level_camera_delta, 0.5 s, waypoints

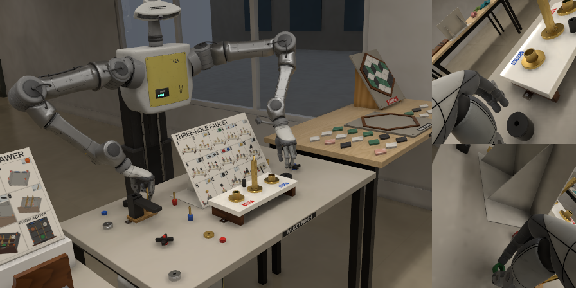R -309 682 1528, 0 100 0, 98 0 21, 4, tips 16 36 135, 17 65 136, 7 48 72, -11 44 64. L 249 631 1707, 0 100 0, -31 0 95, 61, tips 12 -12 134, 25 -90 135, 7 -90 135, -11 -43 71. Base. Camera 717, -2 30 95, 100 6 0

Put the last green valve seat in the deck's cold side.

R558417485500520500496t501509498i501491497m500500499r500501498 L500501500500500500501t500500500i500501500m500500500r500500500 B500500500
